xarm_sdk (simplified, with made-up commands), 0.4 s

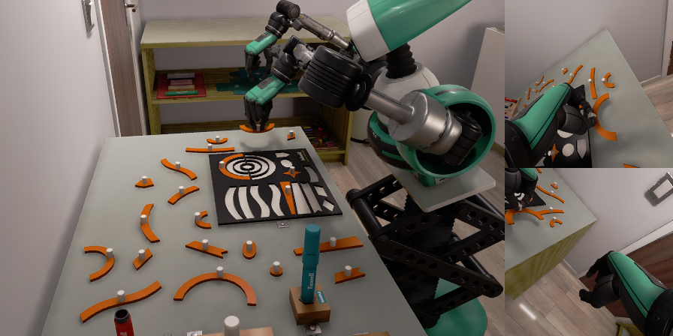R 419 -378 116, 0 0 -100, 96 26 0, 15, tips 15 25 124, 15 68 125, 6 44 74, -9 40 65, -21 39 59. L 460 -110 67, 0 0 -100, -97 -24 1, 0, tips 15 -36 124, 16 -57 126, 7 -45 64, -10 -41 57, -22 -41 52. Base. Camera 628 999 550, -12 -87 -48, -99 14 0
right.set_servo_cartesian([418.7, -378.0, 115.7, 179.9, 0.0, 105.4])
right.set_gripper_position(137)
right.move_thumb(14.9, 25.4, 124.3)
right.move_index(15.3, 68.2, 125.0)
right.move_middle(6.5, 43.5, 74.0)
right.move_ring(-9.5, 39.7, 65.5)
right.move_little(-21.0, 38.5, 59.1)
left.set_servo_cartesian([459.6, -109.9, 66.8, 179.7, -0.1, -75.9])
left.set_gripper_position(2)
left.move_thumb(15.0, -35.8, 124.3)
left.move_index(16.0, -57.4, 125.7)
left.move_middle(6.7, -44.7, 64.1)
left.move_ring(-9.9, -41.4, 57.5)
left.move_little(-21.8, -41.1, 52.2)
base.move(0.0, 0.0, 0.0)

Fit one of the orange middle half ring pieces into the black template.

right.set_servo_cartesian([418.6, -377.9, 115.0, 180.0, 0.0, 105.4])
right.set_gripper_position(140)
right.move_thumb(14.9, 25.5, 124.3)
right.move_index(15.2, 68.0, 125.0)
right.move_middle(6.4, 43.6, 74.2)
right.move_ring(-9.6, 39.1, 65.4)
right.move_little(-20.7, 38.5, 59.1)
left.set_servo_cartesian([478.4, -81.7, 69.9, 179.6, 0.0, -94.9])
left.set_gripper_position(0)
left.move_thumb(15.8, -43.0, 122.2)
left.move_index(17.1, -49.8, 123.3)
left.move_middle(6.6, -44.6, 63.9)
left.move_ring(-10.4, -40.9, 57.9)
left.move_little(-21.4, -41.2, 52.1)
base.move(0.0, -0.1, 0.0)
